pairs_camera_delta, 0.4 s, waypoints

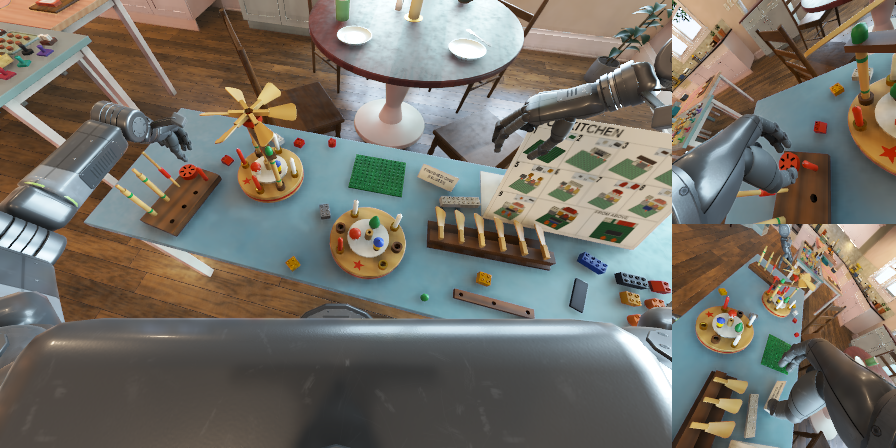R 380 -158 505, 0 46 89, -91 -37 19, 51, tips 15 14 124, 24 79 125, 6 80 125, -10 40 66, -21 39 60. L -457 -218 728, 1 46 89, 20 87 -45, 30, tips 15 -24 125, 23 -69 126, 6 -70 125, -10 -40 66, -22 -39 60. Base. Head 0 62. Camera 705, 0 -47 -89

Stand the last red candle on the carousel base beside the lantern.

R: position x=+0 y=+0 z=+0 rotation rx=+0.0 ry=-0.1 rz=+0.0 grip=+1 thumb thumb_x=+0 thumb_y=+0 thumb_z=+0 index index_x=+0 index_y=+0 index_z=+0 ring ring_x=+0 ring_y=+0 ring_z=-1 little little_x=+0 little_y=+0 little_z=+0 | L: position x=-1 y=+35 z=+69 rotation rx=+0.1 ry=-1.0 rz=-2.0 grip=-1 thumb thumb_x=+0 thumb_y=+0 thumb_z=+0 index index_x=+0 index_y=-1 index_z=-1 middle middle_x=+0 middle_y=+0 middle_z=+0 little little_x=+0 little_y=+0 little_z=+0
